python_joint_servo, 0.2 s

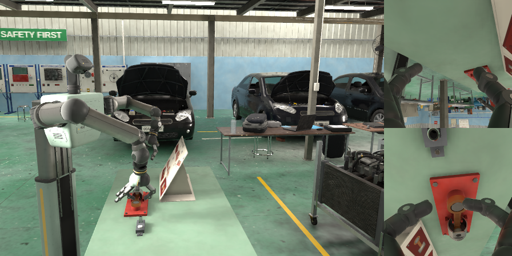R joints 104 31 -126 96 -55 21 -50, 513 -160 92, -15 16 -98, -90 -43 7, 38, tips 0 -29 128, 23 101 131, 0 26 130, -23 101 131. L joints 94 104 -107 125 -70 23 -81, 283 367 129, -5 -55 -84, 98 -19 7, 73, tips 0 46 145, 23 -99 132, 0 -45 147, -23 -100 132. Torso joints 795. Base. Camera 1170 -1341 684, -31 93 -19, 95 32 0
right.servo_j([1.822, 0.546, -2.203, 1.683, -0.966, 0.363, -0.876])
right.gripper.move(0.038)
right.move_thumb(0.000, -0.029, 0.128)
right.move_index(0.023, 0.101, 0.131)
right.move_middle(0.000, 0.026, 0.130)
right.move_ring(-0.023, 0.101, 0.131)
left.servo_j([1.634, 1.815, -1.868, 2.177, -1.224, 0.410, -1.416])
left.gripper.move(0.073)
left.move_thumb(0.000, 0.046, 0.145)
left.move_index(0.023, -0.099, 0.132)
left.move_middle(0.000, -0.045, 0.147)
left.move_ring(-0.023, -0.100, 0.132)
torso.move(0.795)
base.move(0.000, 0.000, 0.000)

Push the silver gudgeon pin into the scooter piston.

right.servo_j([1.789, 0.517, -2.206, 1.591, -1.068, 0.273, -0.947])
right.gripper.move(0.032)
right.move_thumb(0.000, -0.026, 0.129)
right.move_index(0.023, 0.103, 0.129)
right.move_middle(0.000, 0.021, 0.130)
right.move_ring(-0.023, 0.103, 0.129)
left.servo_j([1.632, 1.813, -1.872, 2.175, -1.220, 0.408, -1.418])
left.move_thumb(0.000, 0.045, 0.145)
left.move_index(0.023, -0.103, 0.128)
left.move_middle(0.000, -0.045, 0.146)
left.move_ring(-0.023, -0.104, 0.128)
torso.move(0.796)
